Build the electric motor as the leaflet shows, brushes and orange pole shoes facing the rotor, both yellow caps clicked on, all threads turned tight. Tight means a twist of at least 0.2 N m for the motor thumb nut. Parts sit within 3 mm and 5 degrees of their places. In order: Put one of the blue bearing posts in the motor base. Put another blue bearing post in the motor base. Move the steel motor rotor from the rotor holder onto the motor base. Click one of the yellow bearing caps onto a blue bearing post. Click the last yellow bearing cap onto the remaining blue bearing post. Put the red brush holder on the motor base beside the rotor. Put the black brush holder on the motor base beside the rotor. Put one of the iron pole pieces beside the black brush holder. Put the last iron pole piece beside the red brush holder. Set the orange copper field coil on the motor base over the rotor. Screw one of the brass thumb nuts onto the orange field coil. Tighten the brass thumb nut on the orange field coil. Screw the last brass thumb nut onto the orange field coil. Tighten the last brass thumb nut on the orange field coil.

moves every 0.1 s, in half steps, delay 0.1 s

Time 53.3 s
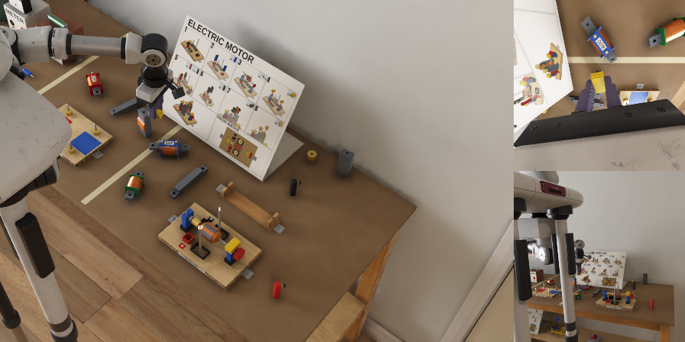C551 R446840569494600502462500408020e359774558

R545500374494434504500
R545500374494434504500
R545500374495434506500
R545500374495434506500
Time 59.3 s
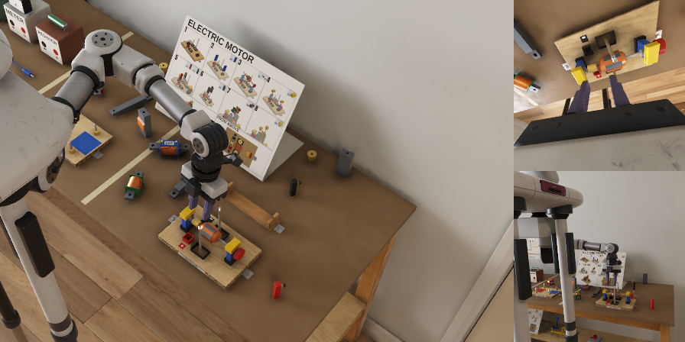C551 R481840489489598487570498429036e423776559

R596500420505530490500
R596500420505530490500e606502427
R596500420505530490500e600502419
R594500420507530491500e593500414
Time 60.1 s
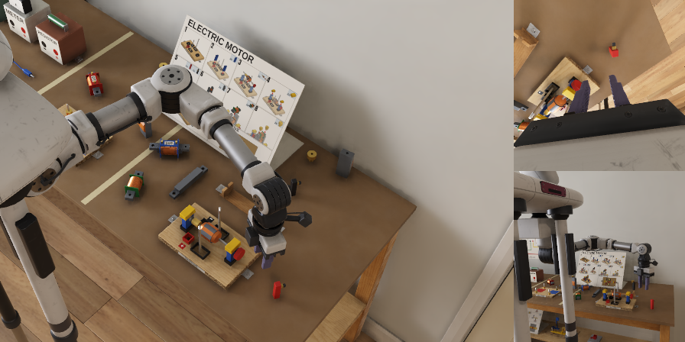C551 R520841457497600498535499406036e465775528

R528540480502508496500
R510528495
hold
hold
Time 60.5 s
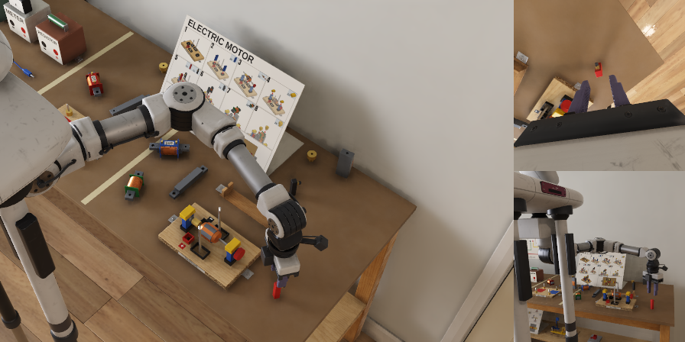C551 R527847451500600500527500404036e470778520

hold
R500518502500496500500
R498538504500494500500
R498548502500494500500
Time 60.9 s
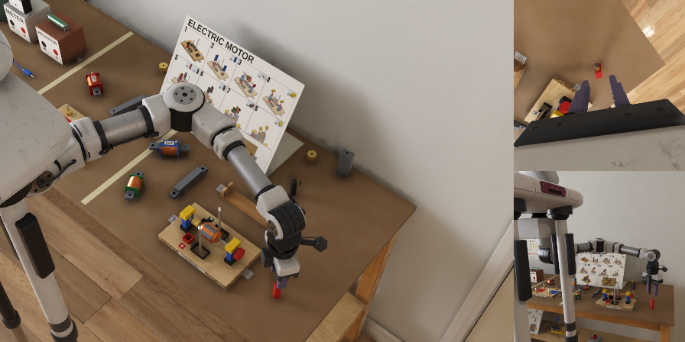C551 R527850451500600500529500404036e470779520

R500546502
R500542500
R500536500
R500524500
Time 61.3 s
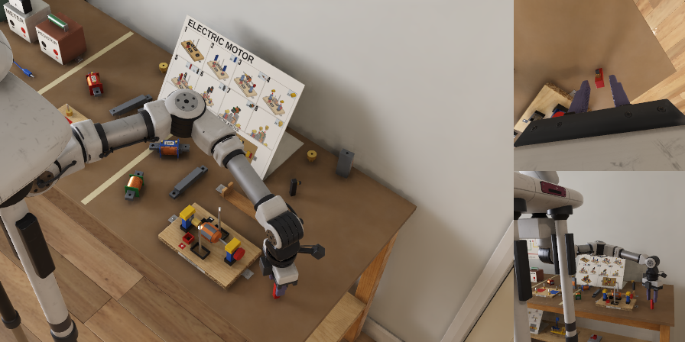C551 R527859452500600500531500405036e470784520

hold
R500500500
R500498500500500500464
hold
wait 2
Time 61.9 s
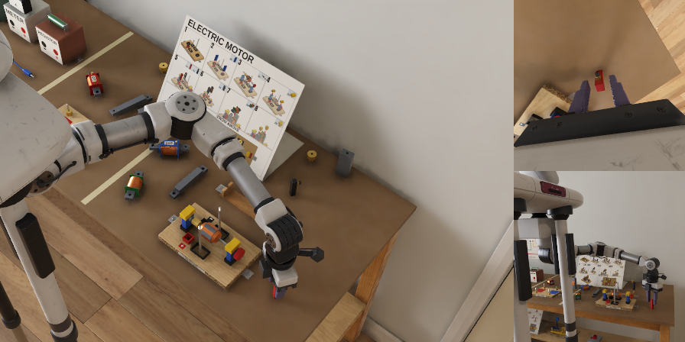C551 R527861452500600500531500405036e470785519

hold
hold
hold
hold
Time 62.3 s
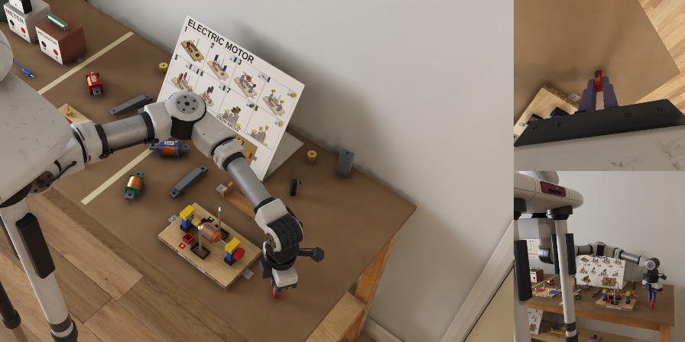C551 R527861452500600500531500405013e471785519

R500498500
R500484500
R500470500
R500462500
R498468500
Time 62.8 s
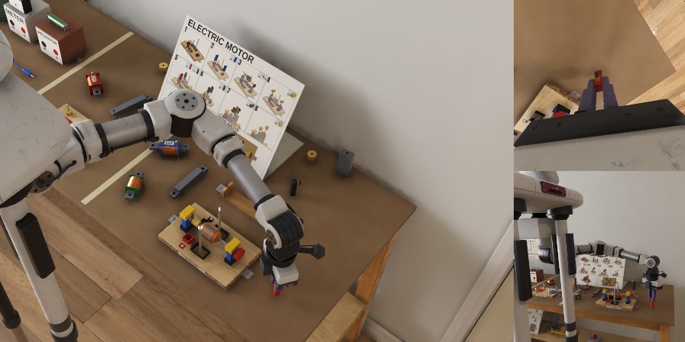C551 R527857452500600500531500405013e470783520

R498480500
R500492500
hold
hold
R487490485
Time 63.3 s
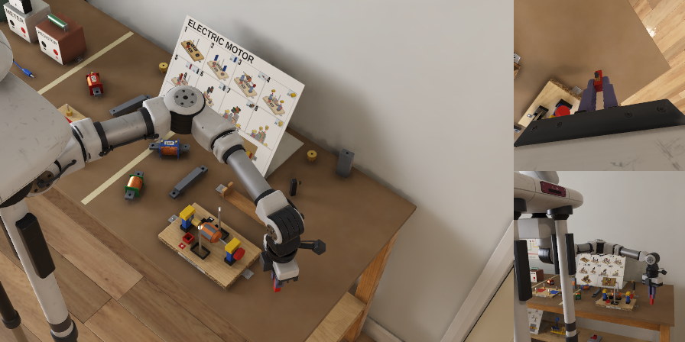C551 R527853452500600500531500405013e470781520

R471480468
R443480449500496500500
R417492445500492500500
R396498481500484500500
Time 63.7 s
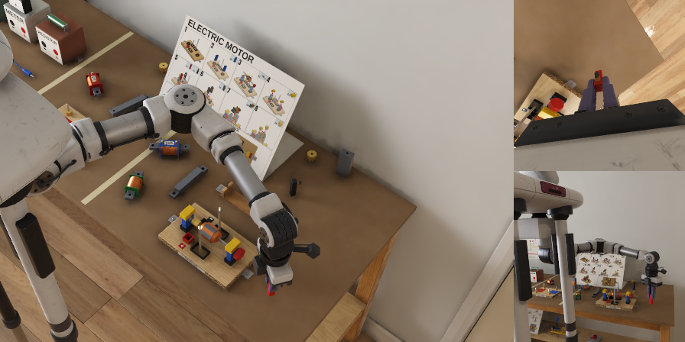C551 R522850446500600500532500405013e471779519

R390500527500474500500
R391500563500468502500e441500587
R396502577500466502500
R399502583500466502500
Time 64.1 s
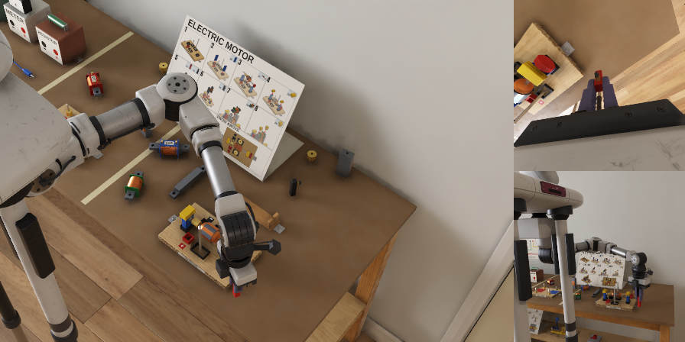C551 R500850448501600500546500411013e464778529

R401500587500466502500
R401500589500466502500
R407502592500466502500
R430502600500470502500
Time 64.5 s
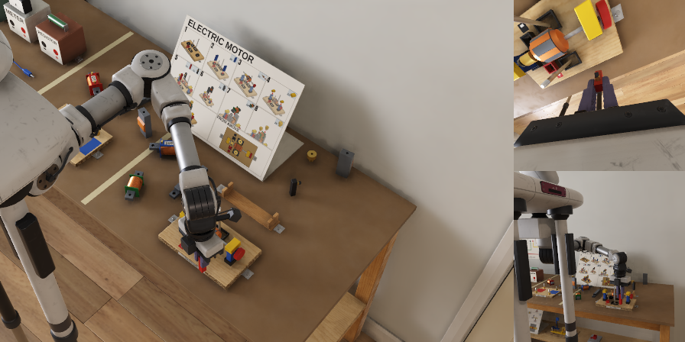C551 R479850464501600500566500425013e446777547

R459500604500474502500
R493500587500484500500
R515500559
R519500531
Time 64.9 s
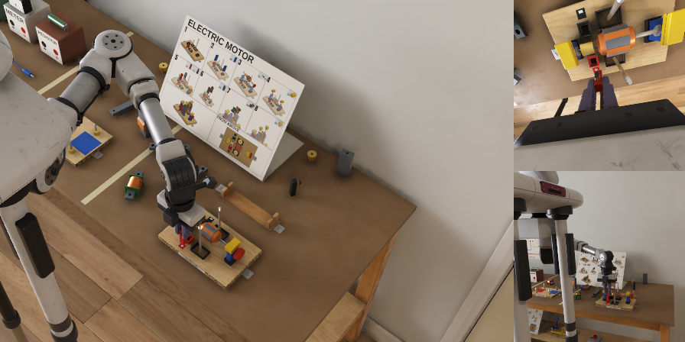C551 R469850481500600500577500437013e424775559

hold
hold
hold
hold
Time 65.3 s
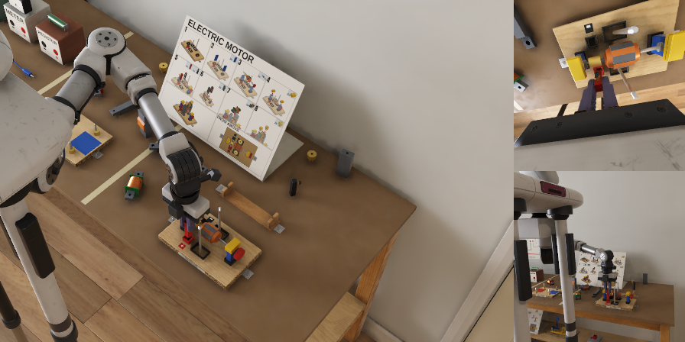C551 R472850487500600500578500437013e421774560

R500504500
R500510502
R500512502
R500512502
R500510500
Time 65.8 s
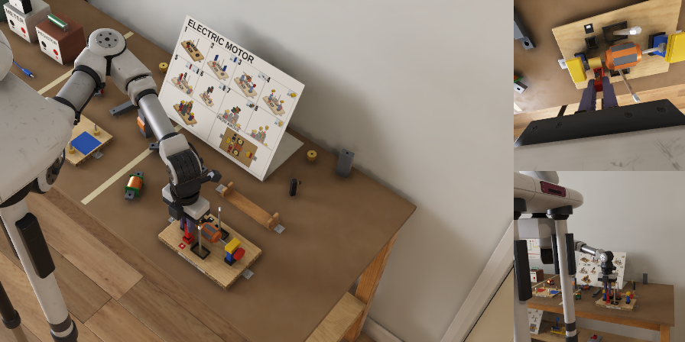C551 R472851487500600500578500437013e421775560

R500510500
R500512500
R500512500
R500512500
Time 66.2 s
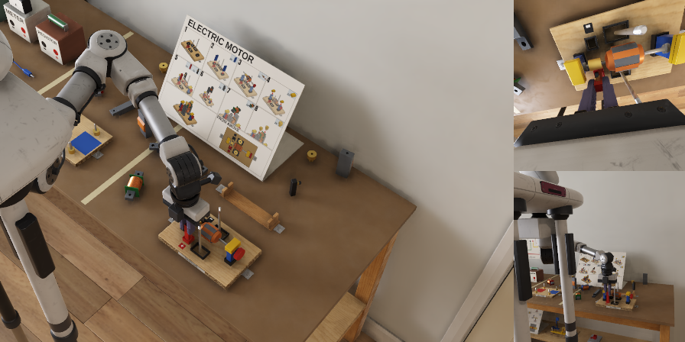C551 R472853487500600500578500437013e422776560

R500510500
R500510500
R500510500
R500508500
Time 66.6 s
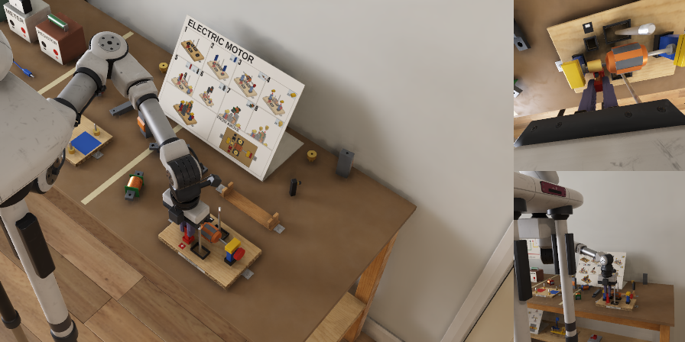C551 R472856487500600500578500437013e422777560

hold
R500500500
hold
hold
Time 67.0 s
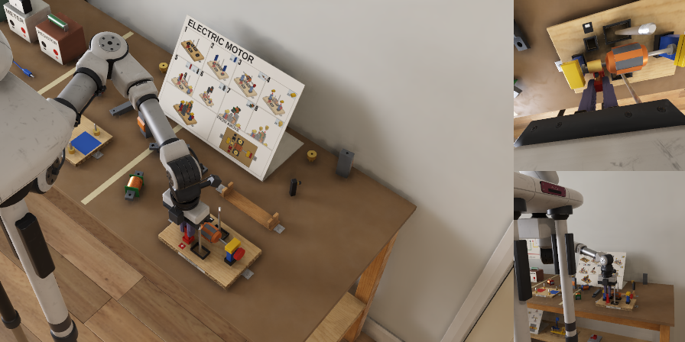C551 R472856487500600500578500437013e422777560

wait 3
R500500500500500500510
R500500500500500500508
hold
hold
R500488500
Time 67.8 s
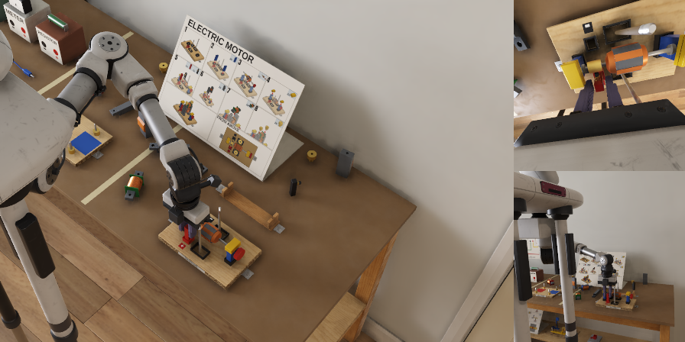C551 R472856487501600500578500437022e422777560

R500462500
R506430501500502500500
R516400503500506500500
R543402508500518502515
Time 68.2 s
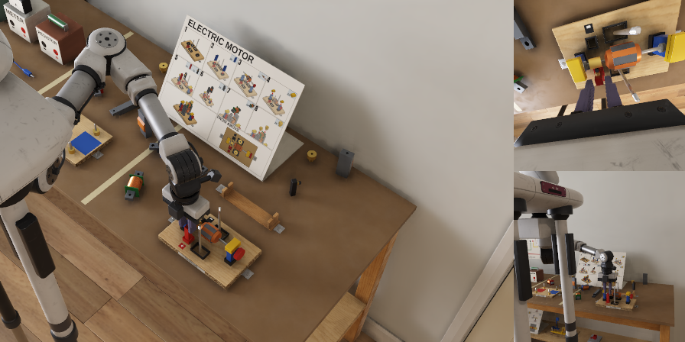C551 R472849487501600500578499437021e421773560

R586436517502536502500
R620474524500548502500
R633494531500554500500
R632498539500550500500
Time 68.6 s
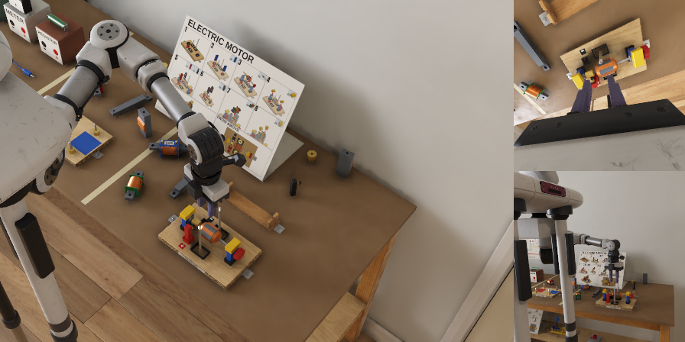C551 R487835490500600500563500422035e427767557

R627500553502542500500e556522473
R620502570502530500500e542520478
R610504585500520498500
R601502598502510498500
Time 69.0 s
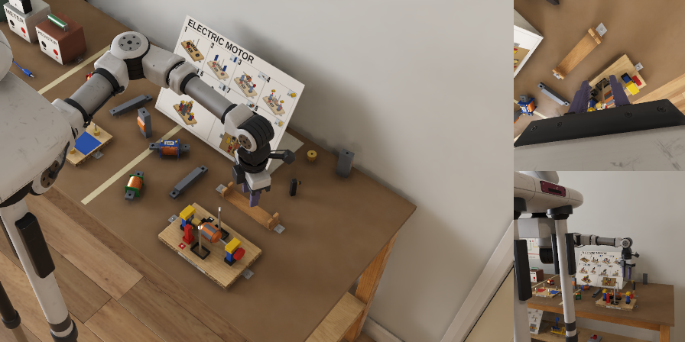C551 R510834499499600500539500408036e439770551

R593502604502504498500
R587514603
R576538594
R556556571
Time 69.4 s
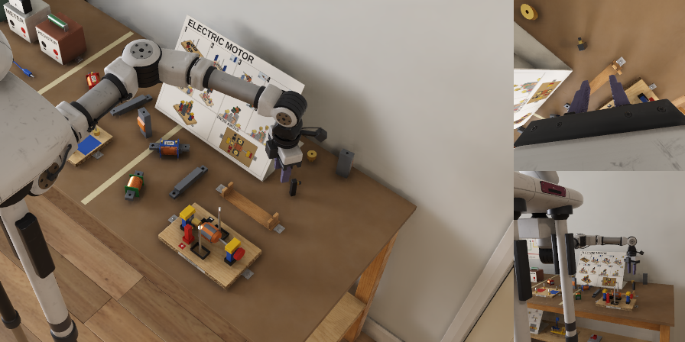C551 R532835521499600500532500405036e446772547

R531564539
R511552515
R502530504
hold
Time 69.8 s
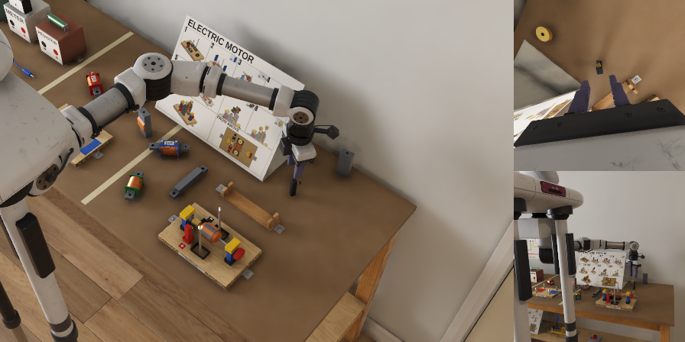C551 R539846531500600500532500405036e451779543

hold
hold
R500520500500498500500
R500540498500496500500
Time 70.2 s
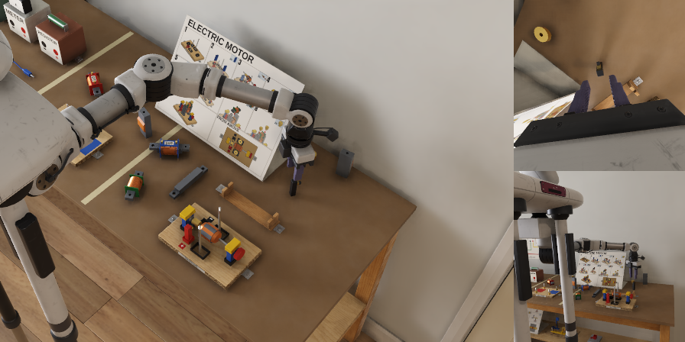C551 R539847531500600500532500405036e451779543

R500552496
R502550498500498500500
R500546500
R500540500
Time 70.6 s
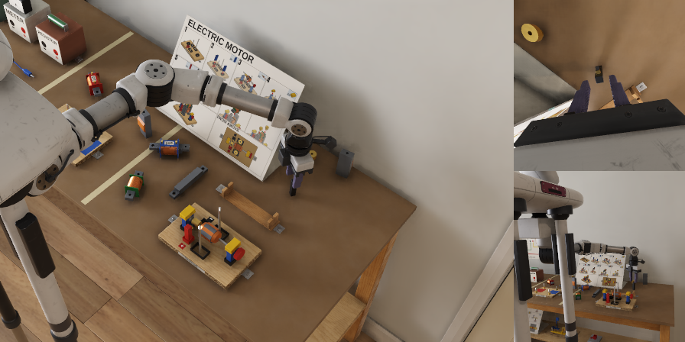C551 R539856530500600500534500406036e451783543

R500522500
R500508500
hold
R500500500500500500464
hold
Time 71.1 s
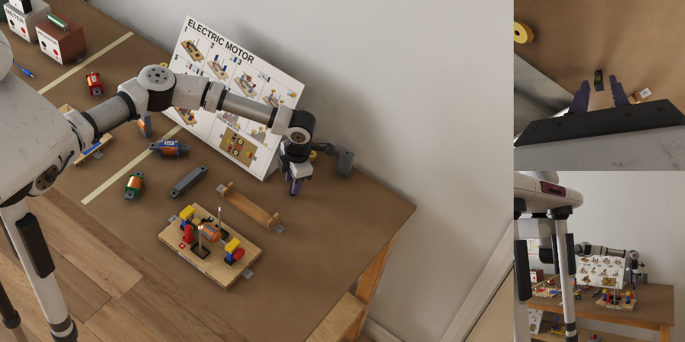C551 R539861530500600500534500406036e452786542

R500500500
hold
hold
hold
hold
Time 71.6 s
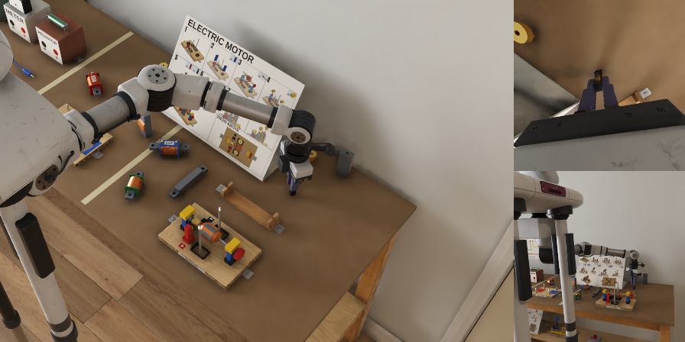C551 R539861530500600500534500406013e452786542

hold
R500492500
R500476500
R500464500
R500462500
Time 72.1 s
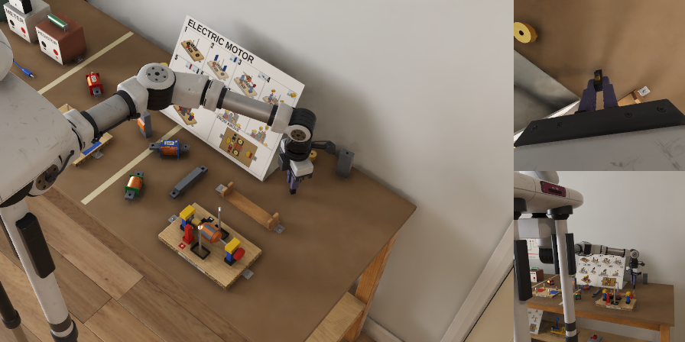C551 R539858530500600500534500406013e451785542

R500472500
hold
hold
R500500500
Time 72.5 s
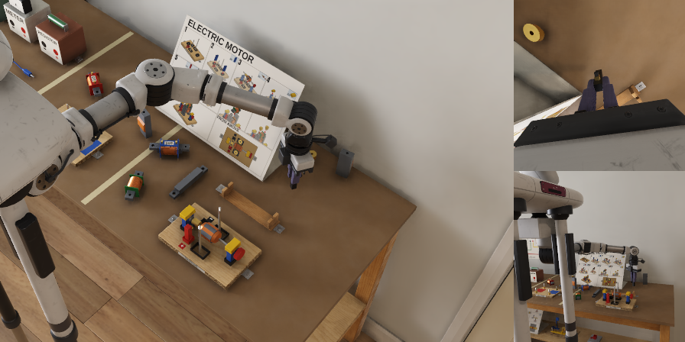C551 R539854530500600500534500406013e451782543

hold
R494494497500506500500
R485486491500520500500
R469482485500540500500
R452486476500562500500
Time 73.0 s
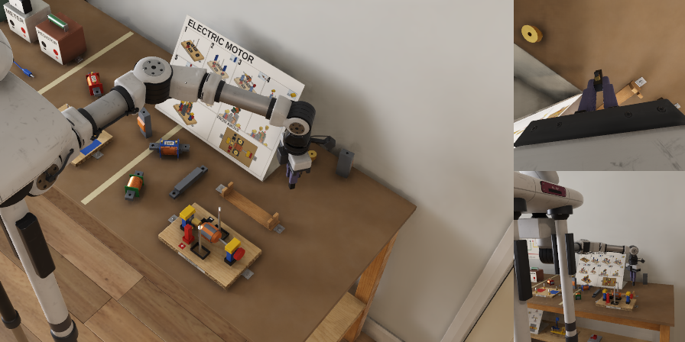C551 R538853530500600500529500404013e450782544

R439492471500576502500
R435496467498582502500
R435498467498584502500
R435500467500584502500
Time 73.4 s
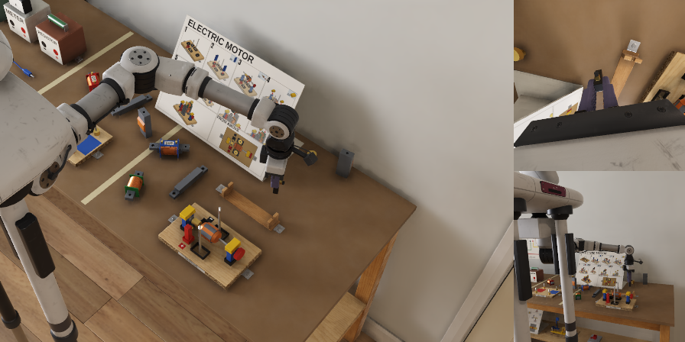C551 R527850524500600500480500402013e442779550

R435500467500584502500e460500523
R435500467500584502500
R435500467498584502500
R435500467500584502500
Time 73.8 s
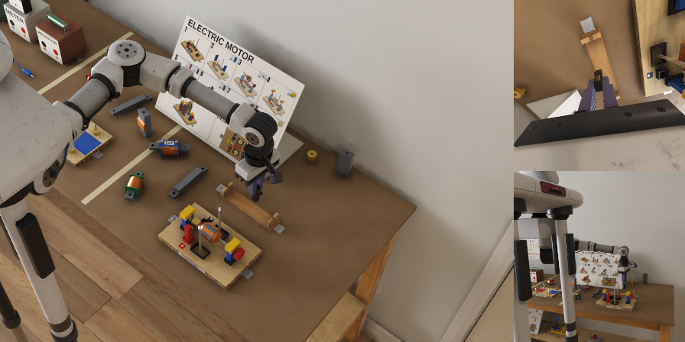C551 R512850516500600501423500436013e433779555

R435500465500584500500
R435500465500584500500
R435502467498584502500
R435502467500584502500
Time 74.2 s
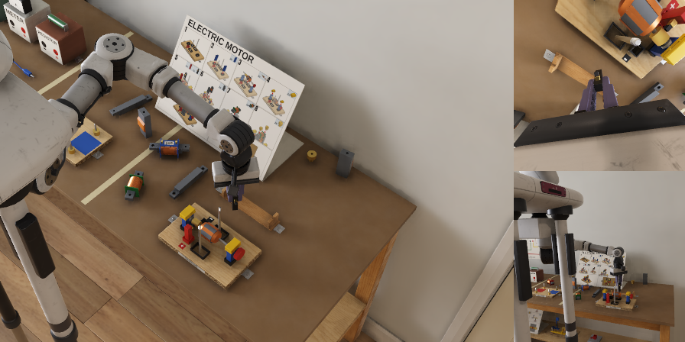C551 R499850509500600500401501490013e426777558

R435500467500582502500
R437500469500580502500
R445500473500570502500e475500510
R460500479500552500500
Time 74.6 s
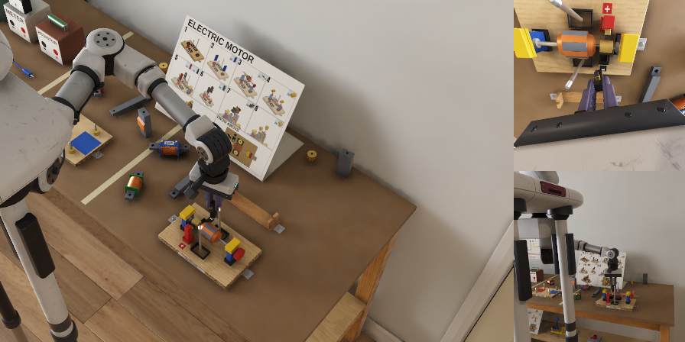C551 R486850502500600500411500546013e420775560

R477500488500532500500
R490500495
hold
hold
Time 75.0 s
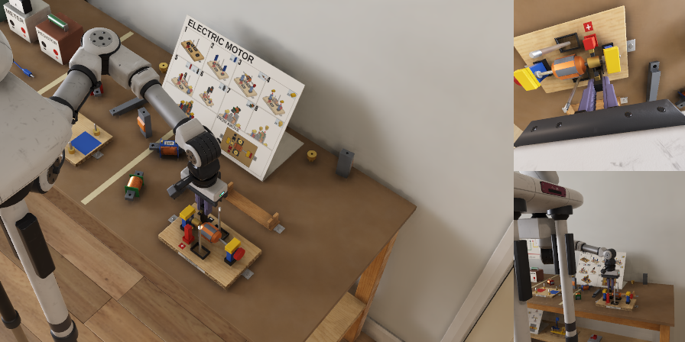C551 R482850500500600500422500562013e418775561

R500500500500500500500
R500502500
R502504500
R502506498
R502506498
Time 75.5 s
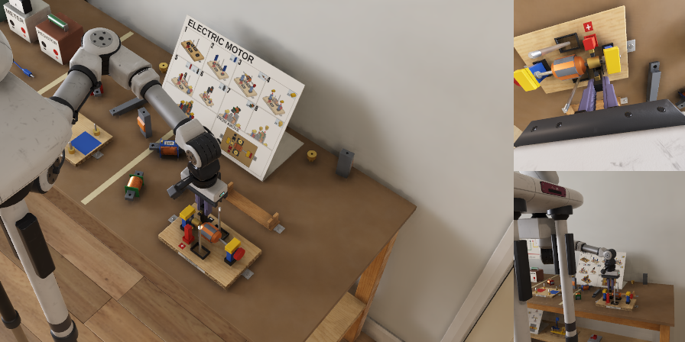C551 R482851500500600500422500562013e418775561

R500508498
R500510498
R500510500
R500510500
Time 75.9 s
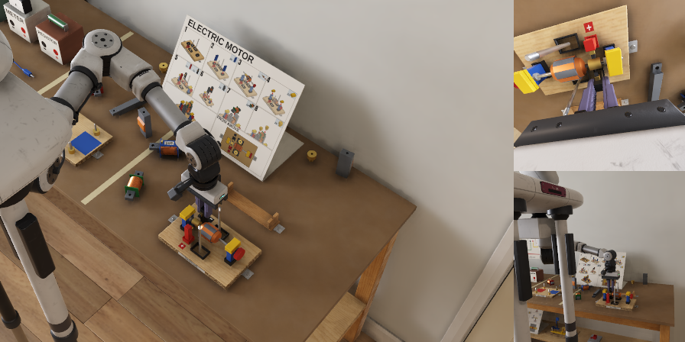C551 R482853499500600500422500562013e418776561

R500510500
R500512500
R500512500
R500512500
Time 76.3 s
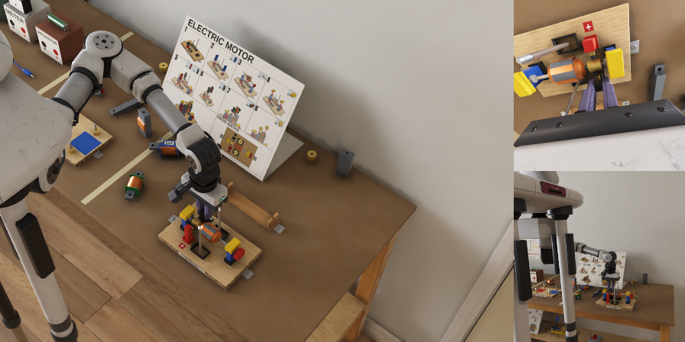C551 R482855500500600500422500562013e419777561

R500510500
R500510500
R500508500
R500508500
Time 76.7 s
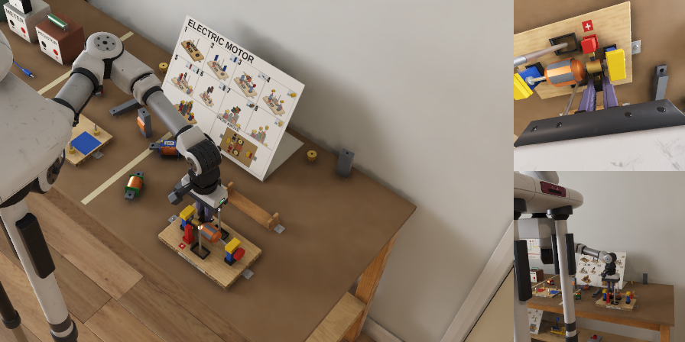C551 R482857500500600500422500562013e419778561

hold
R500500500
hold
hold
hold
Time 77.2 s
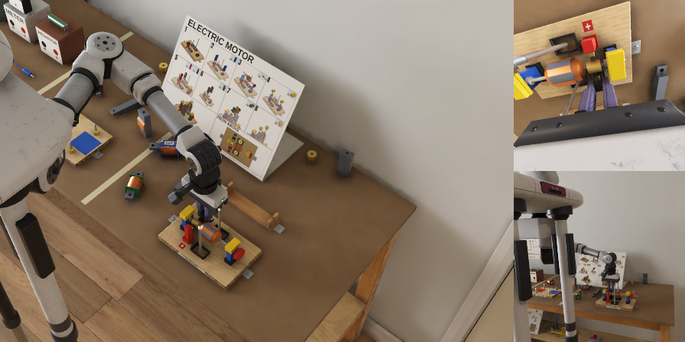C551 R482857500500600500422500562013e419778561

hold
hold
R500502500500500500510
R500502500500500500508
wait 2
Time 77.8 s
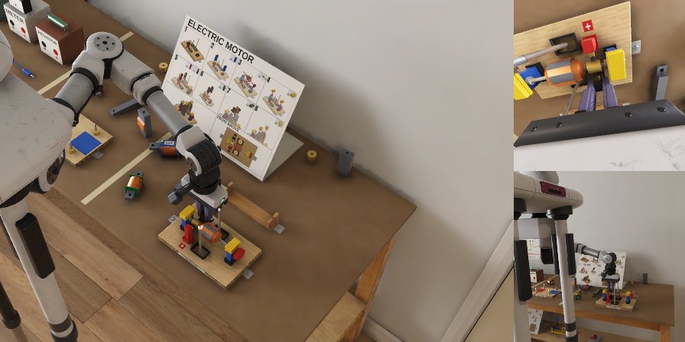C551 R482857500500600500422500562013e419778561

R500498500
R500478500
R500454500
R495428508500492500500
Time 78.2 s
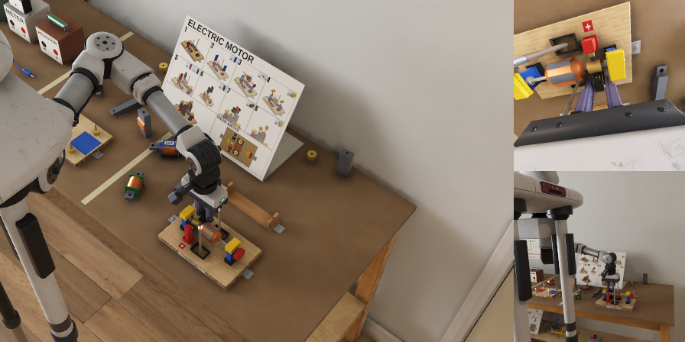C551 R482855500500600500422500562021e419778561

R488412521500478500537
R474432546500454500500
R462470569498434500500
R455496584498420500500
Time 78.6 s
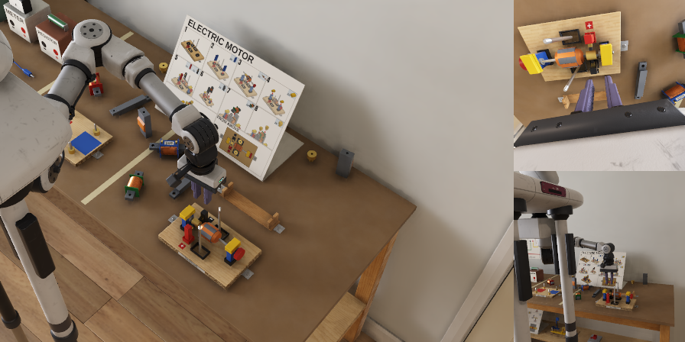C551 R479840504500600501413500549021e412769562

R453502586500416500500
R453500584500416500500
R453500584500418500500
R453500586500418500500
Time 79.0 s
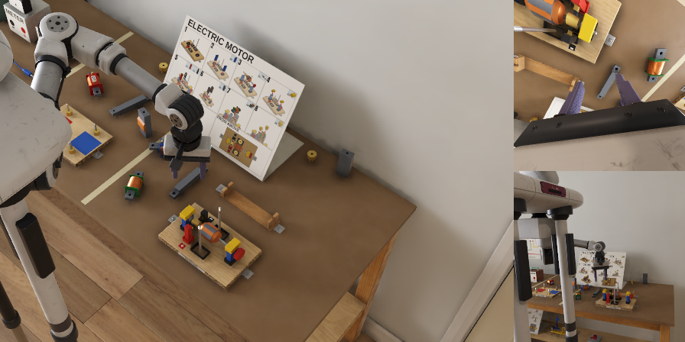C551 R470840521500600500400500494058e392768564

R451500586500418500500e413502491
R453500586500416500500
R453500584500416500500
R453502584500418500500
